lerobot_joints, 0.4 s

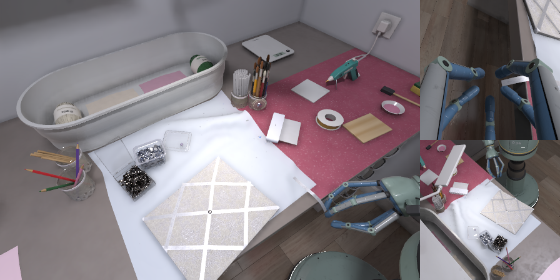R joints 85 34 16 26 68 14 -111, 231 -146 -29, 73 26 -63, 17 -96 -20, 33, tips 0 -23 192, 22 -7 192, 13 18 192, -14 19 192, -22 -7 192. Torso joints 256. Camera 473 138 567, 19 -61 -77, -97 -25 -4
{"j1.pos": 85.2, "j2.pos": 34.1, "j3.pos": 15.9, "j4.pos": 26.5, "j5.pos": 67.7, "j6.pos": 13.7, "j7.pos": -110.8, "grip.pos": 18, "thumb_x.pos": 0.0, "thumb_y.pos": -23.1, "thumb_z.pos": 192.0, "index_x.pos": 21.7, "index_y.pos": -7.1, "index_z.pos": 191.9, "middle_x.pos": 13.3, "middle_y.pos": 18.2, "middle_z.pos": 191.6, "ring_x.pos": -13.6, "ring_y.pos": 18.7, "ring_z.pos": 191.6, "little_x.pos": -22.1, "little_y.pos": -7.2, "little_z.pos": 191.9, "t1.pos": 256.2}

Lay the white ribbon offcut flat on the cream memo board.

{"j1.pos": 84.3, "j2.pos": 34.0, "j3.pos": 15.8, "j4.pos": 26.6, "j5.pos": 68.5, "j6.pos": 13.7, "j7.pos": -110.8, "grip.pos": 26, "thumb_x.pos": 0.0, "thumb_y.pos": -23.4, "thumb_z.pos": 192.3, "index_x.pos": 21.7, "index_y.pos": -7.1, "index_z.pos": 192.1, "middle_x.pos": 25.3, "middle_y.pos": 34.2, "middle_z.pos": 194.6, "ring_x.pos": -13.2, "ring_y.pos": 18.9, "ring_z.pos": 191.6, "little_x.pos": -23.0, "little_y.pos": -7.1, "little_z.pos": 191.5, "t1.pos": 256.2}
